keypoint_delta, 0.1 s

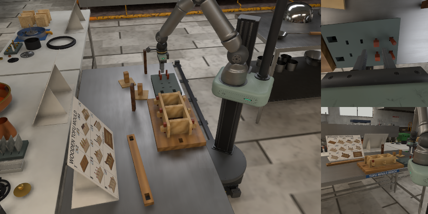R 3 855 1529, 0 100 -1, -16 1 99, 36. Base. Camera 969, 0 61 79, 100 1 0

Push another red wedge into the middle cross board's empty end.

R499508505499500500499500500 B500500500
